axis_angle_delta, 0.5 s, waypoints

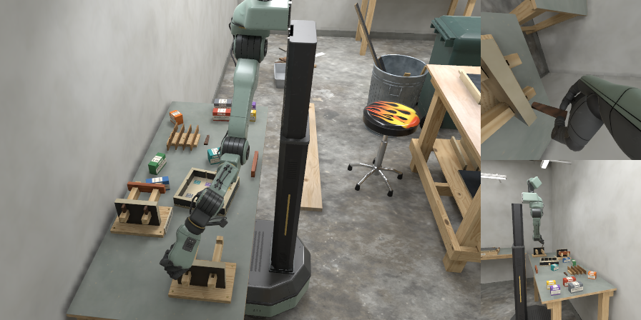R 269 694 180, 66 -17 -73, -5 96 -26, 6, tips 22 37 129, 25 72 131, 8 53 80, -13 50 71. Base. Camera -60 1459 1237, 10 -78 -62, -99 -12 0

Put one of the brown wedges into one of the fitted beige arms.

position: -1.1 -0.2 -2.3; rotation: 0.44 0.25 0.86 0.1; gripper: 0.0; thumb: 0.0 0.3 -0.1; index: 0.1 -0.4 -0.2; middle: 0.0 0.0 0.0; ring: 0.0 0.0 0.0
